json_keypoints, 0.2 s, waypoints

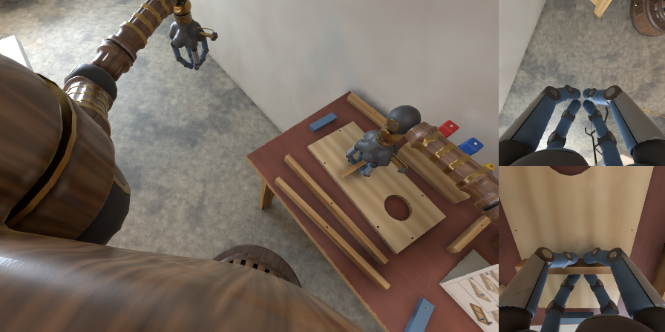R 653 -200 50, 1 0 -100, -16 99 0, 28, tips 0 -24 177, 21 -4 176, -4 24 177, -24 6 177. L 749 565 184, 0 0 -100, -64 -76 0, 14, tips 0 17 179, 17 0 179, 0 -17 179, -17 0 179. Base. Camera 96 27 876, 41 18 -90, 41 -91 0
{"right": {"points": [651.5, -200.1, 169.6, 657.0, -224.1, 49.7, 649.1, -176.3, 49.6], "thumb": [0.0, -23.9, 177.4], "index": [20.9, -3.8, 176.2], "middle": [-4.5, 24.1, 176.6], "ring": [-23.7, 5.5, 177.0]}, "left": {"points": [748.8, 565.7, 304.1, 737.8, 552.4, 184.2, 759.5, 578.1, 184.0], "thumb": [0.0, 16.6, 178.7], "index": [16.8, -0.3, 178.6], "middle": [-0.1, -16.6, 178.9], "ring": [-16.6, -0.2, 179.1]}, "base": [0.0, 0.0, 0.000]}

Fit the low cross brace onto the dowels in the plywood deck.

{"right": {"points": [650.8, -200.2, 191.0, 656.4, -225.1, 71.1, 648.1, -175.3, 71.0], "thumb": [0.0, -24.9, 176.4], "index": [22.9, -2.8, 176.2], "middle": [-4.0, 25.4, 176.6], "ring": [-25.0, 4.8, 177.0]}, "left": {"points": [748.6, 565.8, 304.0, 737.8, 552.6, 184.1, 759.1, 578.0, 183.9], "thumb": [0.0, 16.5, 178.6], "index": [17.1, -0.4, 178.7], "middle": [-0.1, -16.4, 179.2], "ring": [-17.2, -0.4, 178.9]}}
